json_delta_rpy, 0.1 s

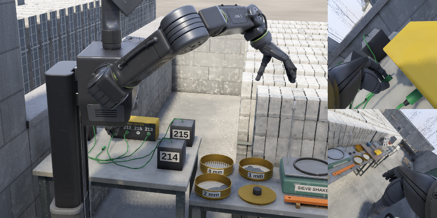R 560 -96 537, 0 0 -100, 100 0 0, 81, tips 13 -10 103, 18 89 104, 3 90 105, -11 90 102, -24 88 86. L -47 622 49, 0 -1 -100, 98 -18 0, 8, tips 13 -28 105, 20 -48 106, 5 -48 105, -8 -35 47, -19 -35 43. Base. Camera 264 -1375 867, -3 95 -32, 100 3 1

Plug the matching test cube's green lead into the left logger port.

{"right": {"position": {"x": 0.1, "y": -0.5, "z": -0.1}}, "left": {"grip": 0.00}}
